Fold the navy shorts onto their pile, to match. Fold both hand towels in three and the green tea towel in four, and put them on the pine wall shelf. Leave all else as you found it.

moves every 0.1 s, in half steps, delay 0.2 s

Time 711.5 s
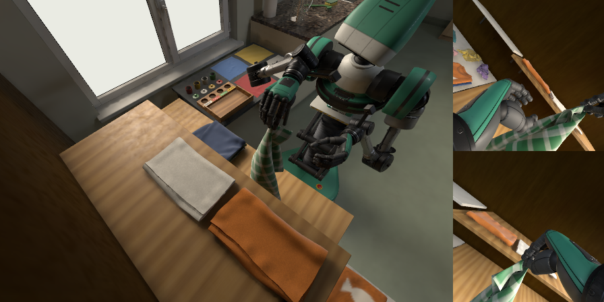C555 R527615347468582453452443433000t513540625i522548625m505550626r487547622l472548609e528642449 L566644344400502495495506600031t515476624i521430625m504430625r487430621l473427609e664712378

R497520497509506493500 L504514512472494489500
R497522497509506493500 L505514515470494489500
R495522496510506491500 L505514515470494489500e533498493
R495524496508506490500 L503514514469494491500
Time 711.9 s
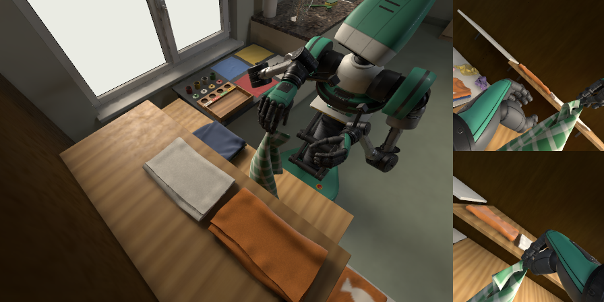C555 R526619347470586460446450432000t513540625i522549625m505550626r487547622l472548609e529642447 L567647346401508490492525596031t515476624i521430625m504429625r487430621l473428609e670712378

R497524497508506490500 L501514513469494491500
R497524497510506491500 L501514513470494489500
R496522499510506491500 L501512513470494489500
R498522499510506491500 L500512513470494489500
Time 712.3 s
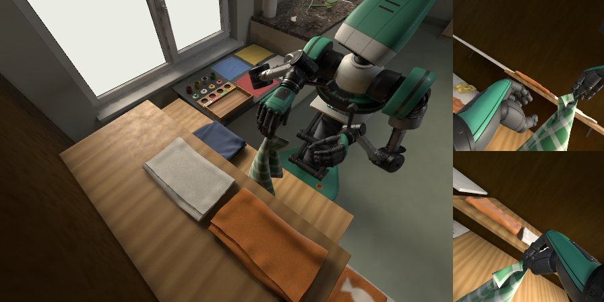C555 R526625346475591467439459432000t513540625i522549625m505550626r487547622l472548609e530642445 L567650349402513482491548587031t515476624i521430625m504429625r487430621l473428609e676712377

R498524499508506490500 L500512513470494489500
R498526499507506492500 L498512510470494489500e521494491
R496526499509506493500 L498512510470494489500e519494490
R498524499510506491500 L496512509470494489500e516494491
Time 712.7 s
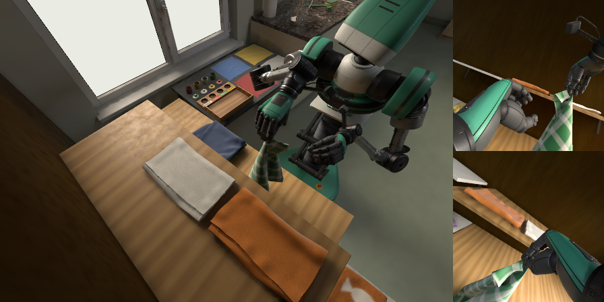C555 R525630346480594473434467432000t513540625i522549625m505550626r487547622l472548609e531643444 L567653351405516475492566574031t515476624i521430625m504429625r487430621l473428609e680711376

R498524499510506491500 L496512511470494489500e513496494
R498524499510508491500 L495510509469494491500e511494493
R500526500510508491500 L493510508469494491500e510494491
R500526500508506490500 L493512508470494489500
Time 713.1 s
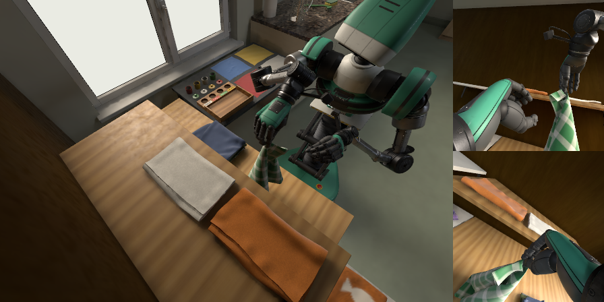C555 R525635346484597480430475433000t513540625i522549625m505550626r487547622l472548609e532643442 L567655353407517468494580560031t515476624i521430625m504429625r487430621l473428609e682710375

R500528500508506490500 L493512508470494489500
R500526500510506491500 L492510510470494489500
R502526501510506491500 L490510509470494489500
R503528503510506491500 L490510509470494489500
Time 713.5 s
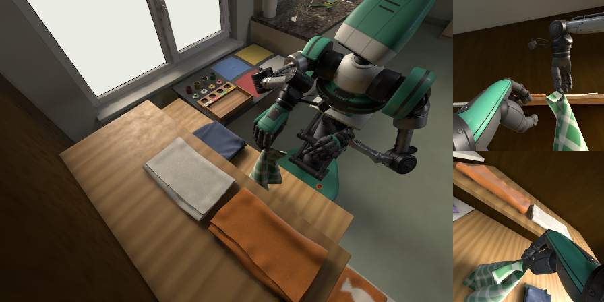C555 R525642346491599488425485436000t513540625i522549625m505550626r487547622l472548609e533644440 L565658354410516459499592539031t515476624i521430625m504429625r487430621l473428609e684709373

R502528505508506490500 L490510509470494489500
R502528505507506492500 L489508511470494489500
R503528503509506493500 L489510513470494489500
R503528503510506491500 L489510513470494489500e499492485
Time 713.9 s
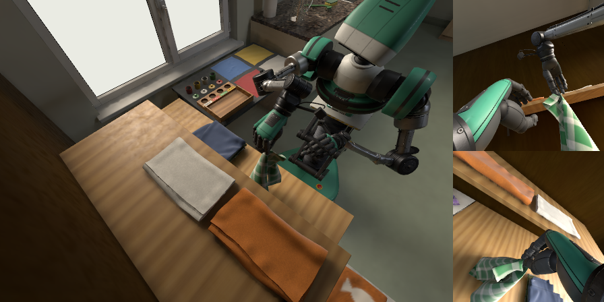C555 R526647347496600493422492438000t513540625i522549625m505550626r487547622l472548609e534646439 L563659355413515453505598521031t515476624i521430625m504429625r487430621l473428609e684708371

R504528506510506491500 L489510511470494489500e500490483
R504530506510506491500 L488508510471494491500
R504530506510506491500 L487508512470494489500
R506530507508506490500 L487508512470494489500
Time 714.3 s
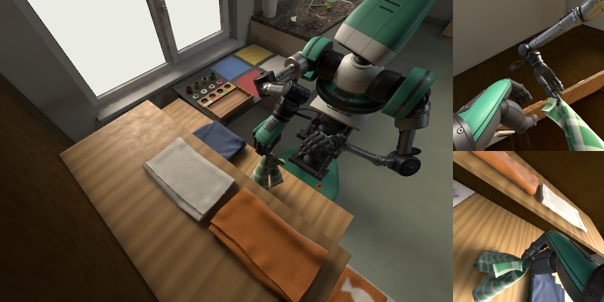C555 R527653348502600500419501441000t513540625i522549625m505550626r487547622l472548609e535647437 L561661358416510446512599501031t515476624i521430625m504429625r487430621l473428609e684707369

R506528507508506490500 L487508512470494489500
R506528507507506492500 L488510510474496490500
R504524506509506493500 L490506509478496492500
R504518506507504494500 L493504508481496493500
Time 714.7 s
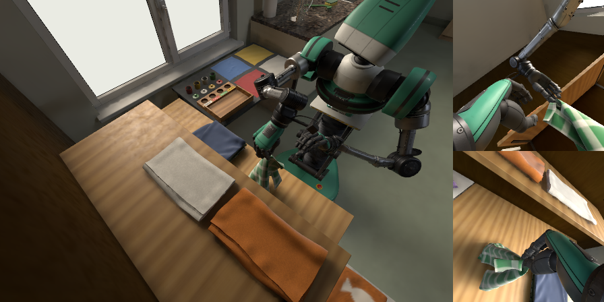C555 R528659350508600505417510445000t514540625i522549625m505550626r487547622l472548609e536649437 L558663360419505441520596481031t515476624i521430625m504429625r487430621l473428609e683706367

R503512503e497498501 L493502506487498495500
R501506503501502498500
L499500502498500499500
hold
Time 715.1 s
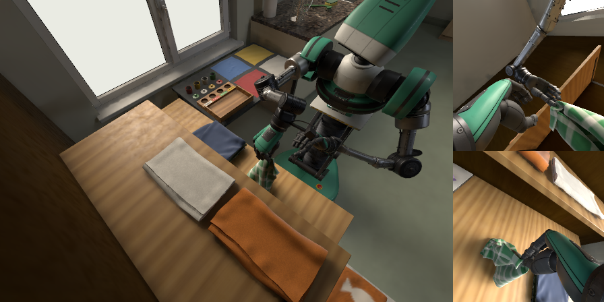C555 R529662351511599508416514447000t514540625i522549625m505551626r487547622l472548609e536650437 L557664361420502440523593472031t515476624i521430625m504429625r487430621l473428609e682705366

hold
hold
hold
hold
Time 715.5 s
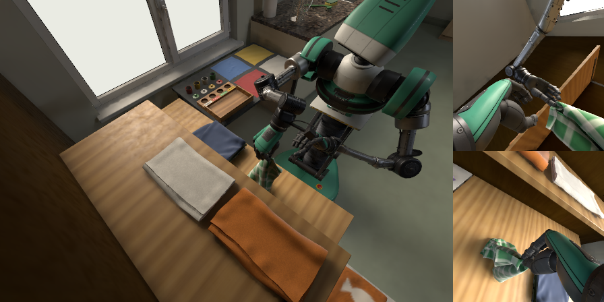C555 R529662351512599508416514448000t514540625i522549625m505551626r487547622l472548609e536650437 L557664361420502440523593472031t515476624i521430625m504429625r487430621l473428609e682705366

hold
hold
hold
hold
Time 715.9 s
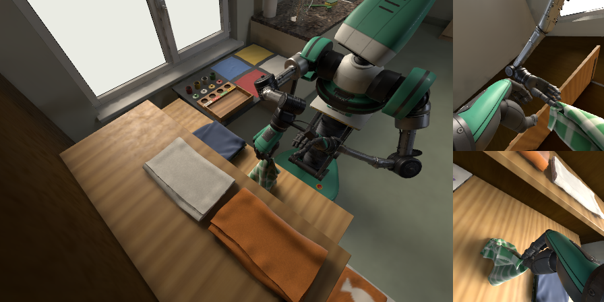C555 R529662351512599508416514447000t514540625i522549625m505551626r487547622l472548609e536650437 L557664361420502440523593472031t515476624i521430625m504429625r487430621l473428609e682705366

hold
hold
hold
hold
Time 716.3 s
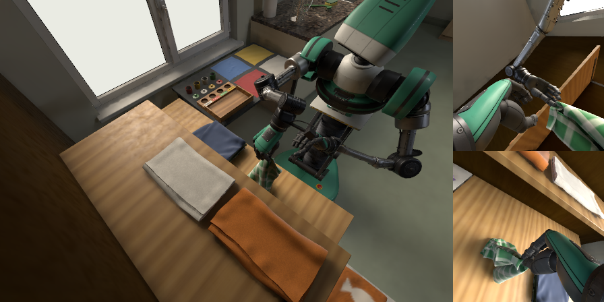C555 R529662351512599508416514447000t514540625i522549625m505551626r487547622l472548609e536650437 L557664361420502440523593472031t515476624i521430625m504429625r487430621l473428609e682705366

hold
hold
hold
hold
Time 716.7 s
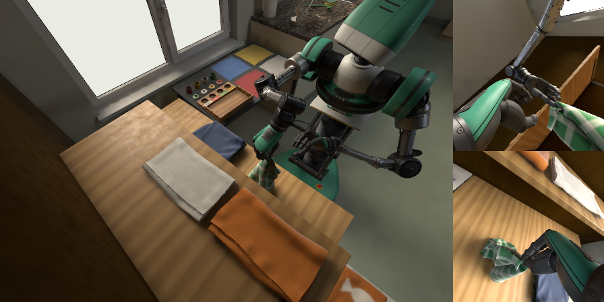C555 R529662351512599508416514447000t514540625i522549625m505551626r487547622l472548609e536650437 L557664361420502440523593472031t515476624i521430625m504429625r487430621l473428609e682705366

hold
hold
hold
hold
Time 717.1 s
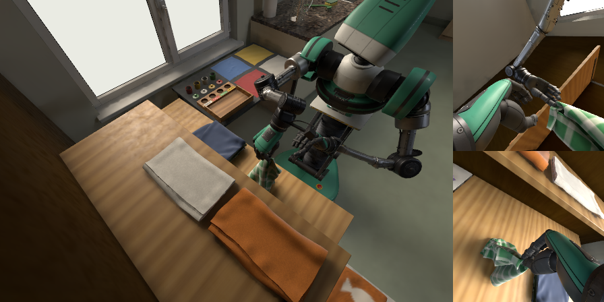C555 R529662351512599508416514447000t514540625i522549625m505551626r487547622l472548609e536650437 L557664361420502440523593472031t515476624i521430625m504429625r487430621l473428609e682705366

hold
hold
hold
hold
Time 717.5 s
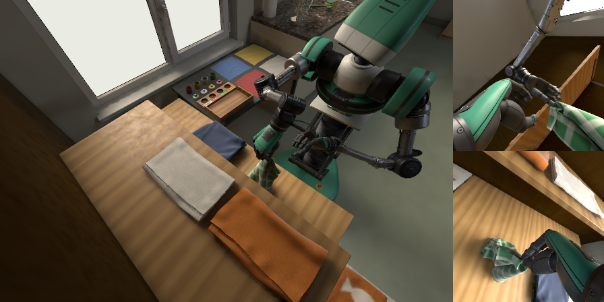C555 R529662351512599508416514447000t514540625i522549625m505551626r487547622l472548609e536650437 L557664361420502440523593472031t515476624i521430625m504429625r487430621l473428609e682705366

hold
hold
hold
hold
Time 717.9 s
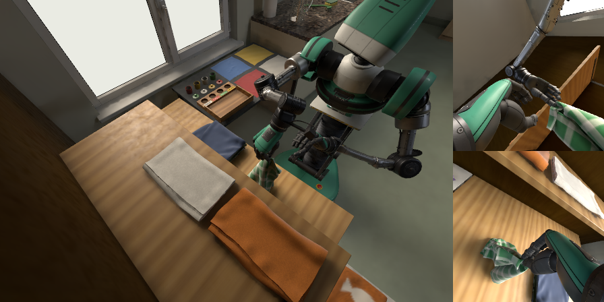C555 R529662351512599508416514447000t514540625i522549625m505551626r487547622l472548609e536650437 L557664361420502440523593472031t515476624i521430625m504429625r487430621l473428609e682705366

hold
hold
L497500497501502503500
L495504492503504503500
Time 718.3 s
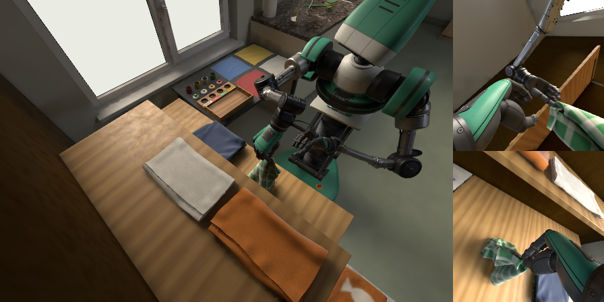C555 R529662351512599508416514447000t514540625i522549625m505551626r487547622l472548609e536650437 L557664361420502440523593472031t515476624i521430625m504429625r487430621l473428609e682705366

L490506486507506505500
L487508482508508507500
L482510478510512508500
L481514476512514509500
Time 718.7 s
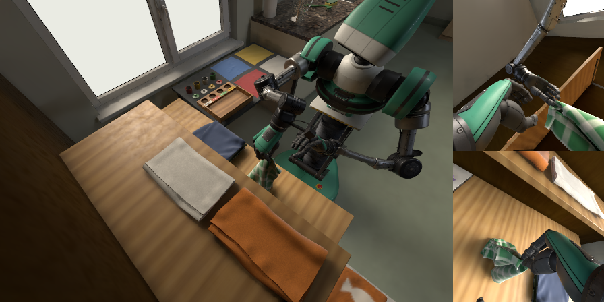C555 R529662351512599508416514447000t514540625i522549625m505551626r487547622l472548609e536650437 L555665358418501443519595475031t515476624i521430625m504429625r487430621l473428609e681705365

L480514473511514511500
L480514473513512511500
L480512473513512511500
L481514476512514509500
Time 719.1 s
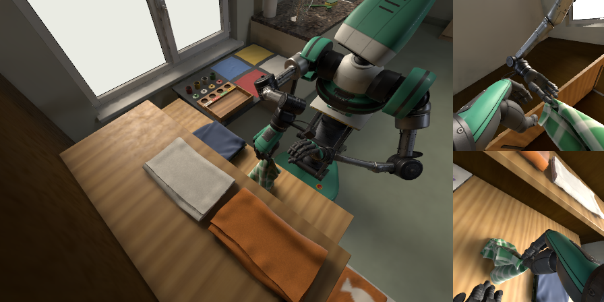C555 R529662351512599508416514447000t514540625i522549625m505551626r487547622l472548609e536650437 L551668353413500451510598481031t515476624i521430625m504429625r487430621l473428609e679702361

L482514478510512508500
L484510479510510508500
L489506485509508505500
L491504490505506504500
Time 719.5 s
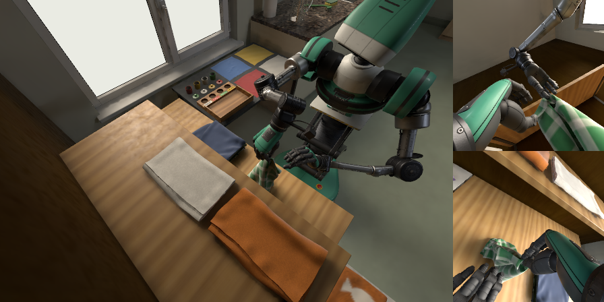C555 R529662351512599508416514447000t514540625i522549625m505551626r487547622l472548609e536650437 L547670349409497458502599489031t515476624i521430625m504429625r487430621l473428609e675700358

hold
hold
hold
L500500500
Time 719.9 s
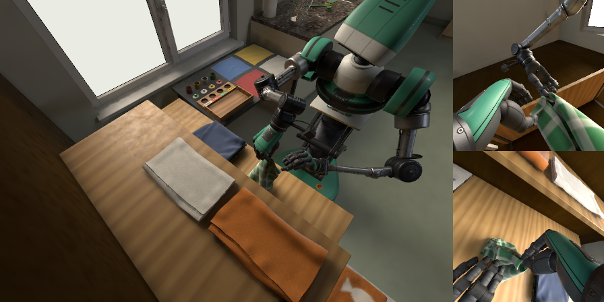C555 R529662351512599508416514447000t514540625i522549625m505551626r487547622l472548609e536650437 L546671348408497461500600491031t515476624i521430625m504429625r487430621l473428609e674699357

hold
hold
hold
L500500500
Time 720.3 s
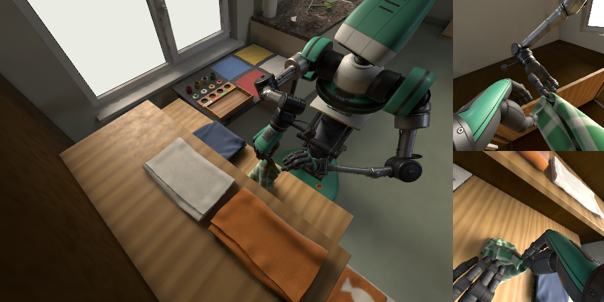C555 R529662351512599508416514447000t514540625i522549625m505551626r487547622l472548609e536650437 L546671348408497461500600491031t515476624i521430625m504429625r487430621l473428609e674699357

L496500500
L492500499
L489500500
L487498500
L486498497
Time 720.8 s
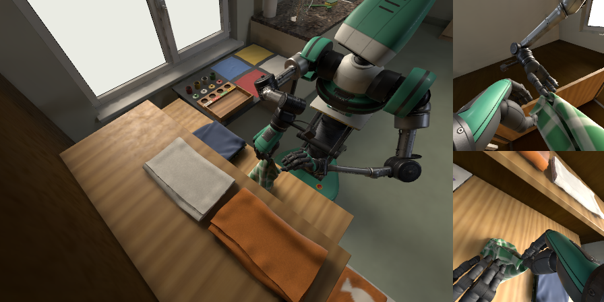C555 R529662351512599508416514447000t514540625i522549625m505551626r487547622l472548609e536650437 L545671347408497461500600491031t515476624i521430625m504429625r487430621l473428609e672699358

L487498495503500499500
L489498496
L489494496
L489492494
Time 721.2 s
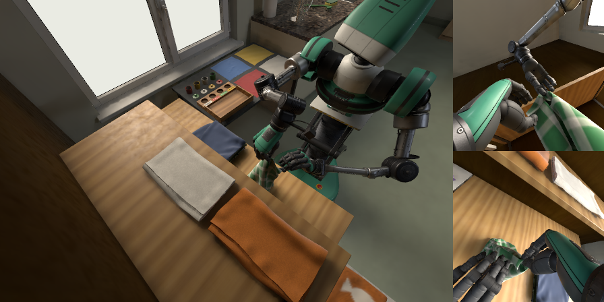C555 R529662351512599508416514447000t514540625i522549625m505551626r487547622l472548609e536650437 L542671347408498461501600492031t515476624i521430625m504429625r487430621l473428609e670699358

L489490494
L491488495
L493486495
L494488493
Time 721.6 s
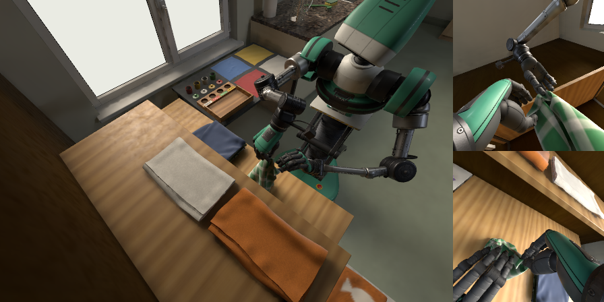C555 R529662351512599508416514447000t514540625i522549625m505551626r487547622l472548609e536650437 L540670346408498461501600492031t515476624i521430625m504429625r487430621l473428609e668699357

L494488493
L496490494
L497492497
L499494497
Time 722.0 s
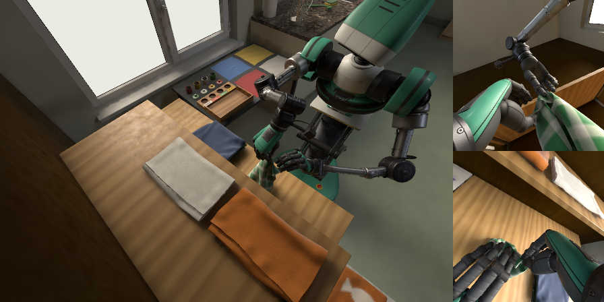C555 R529662351512599508416514447000t514540625i522549625m505551626r487547622l472548609e536650437 L538667344408498461501600492031t515476624i521430625m504429625r487430621l473428609e666698357

hold
hold
hold
hold
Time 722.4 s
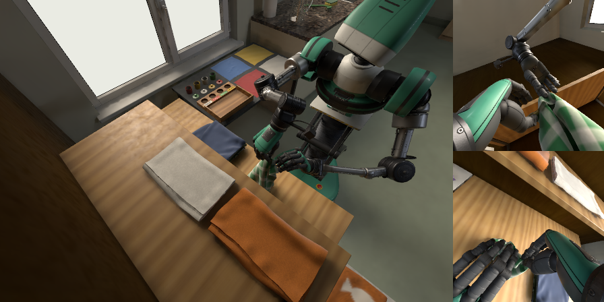C555 R529662351512599508416514447000t514540625i522549625m505551626r487547622l472548609e536650437 L538666344408498461501600492031t515476624i521430625m504429625r487430621l473428609e666698357

L500502500t500496500i500504500m500505500r500505500l500505500
L500504500
L500504500i500504500m500505500l500505500
L500504500497500501500t500497500i500504500m500505500r500505500l500505500
L500504500t500497500i500504500m500505500r500505500l500505500
L500504500t500497500i500504500m500505500r500505500l500505500
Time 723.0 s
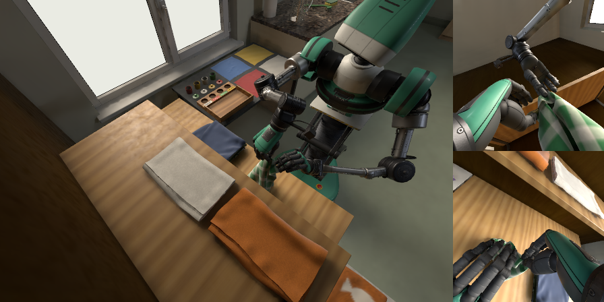C555 R529662351512599508416514447000t514540625i522549625m505551626r487547622l472548609e536650437 L538667344408498461501600492023t515472624i521434625m504435625r487435621l472433609e666698357

L500504500t500497500i500504500m500505500r500505500l500505500
L501504498t500497500i500504500m500505500r500505500l500504500
L501504498t500496500i500505500m500505500r500505500l500505500
L501506498t500496500i500505500m500506500r500505500l500505500
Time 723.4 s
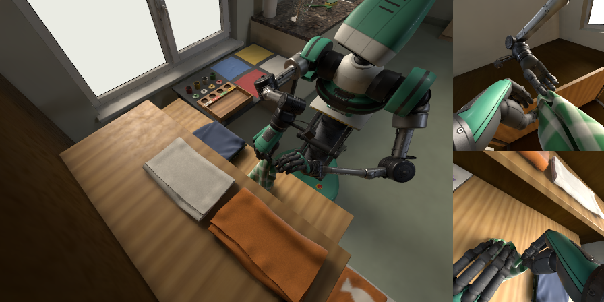C555 R529662351512599508416514447000t514540625i522549625m505551626r487547622l472548609e536650437 L538668343408497461500600491013t515469624i521440625m504442626r487442622l472440609e666698356

L500506500t499496500i500505500m500506500r500505500l500505500
L500504500t499496500i500505500m500506500r500505500l500505500
Lt500496500i500505500m500506499r500505500l500505500
Lt500496501i500505500m500505500r501505500l500505500
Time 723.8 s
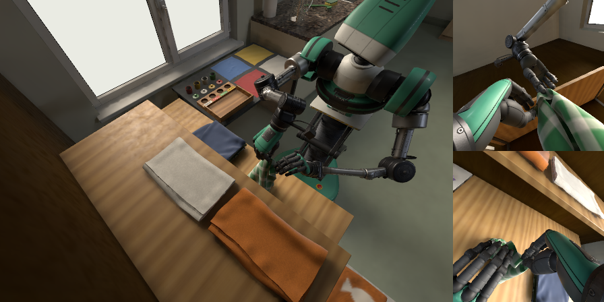C555 R529662351512599508416514447000t514540625i522549625m505551626r487547622l472548609e536650437 L538669343408497461501600491003t515464624i521445625m504448626r487447622l472445609e666698356

Lt500496500i500505499
Lt500494500i500506499
Lt500491499r500501500
Lt501488496i500506498m500505497
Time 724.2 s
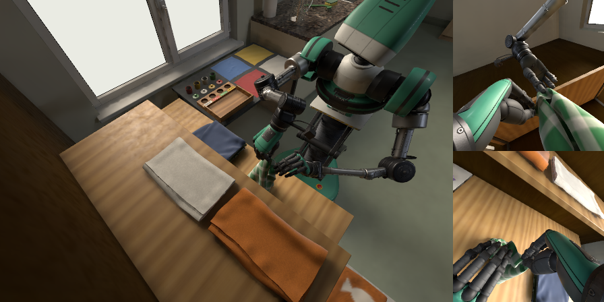C555 R529662351512599508416514447000t514540625i522549625m505551626r487547622l472548609e536650437 L538669343408497461501600491000t515463625i521449626m504451627r488453622l472450609e666698356

Lt503470486i498516493m501509494
Lt506456474i497524487m501514491
L500500500t506453471i496525487m502514492
Lt506456472
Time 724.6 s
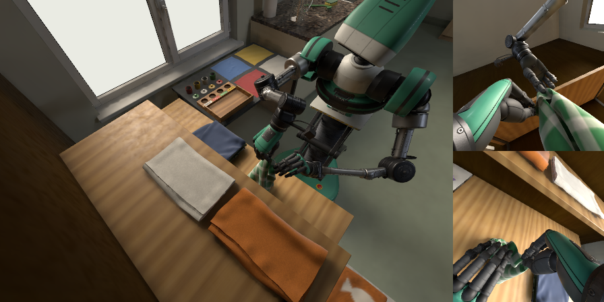C555 R529662351512599508416514447000t514540625i522549625m505551626r487547622l472548609e536650437 L538669343408497461500600491000t516459625i523451625m505453625r488453622l472451609e666698356

Li496526486
Lm501509494
Lt507460474
Lt507461474
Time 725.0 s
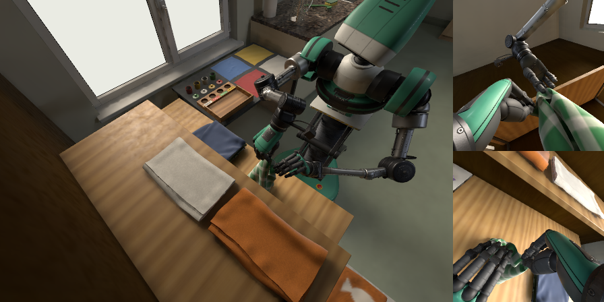C555 R529662351512599508416514447000t514540625i522549625m505551626r487547622l472548609e536650437 L538670343408497461501600491000t514454623i522448626m504456624r488453622l472451609e666698356

Lm501511493
hold
hold
hold
hold
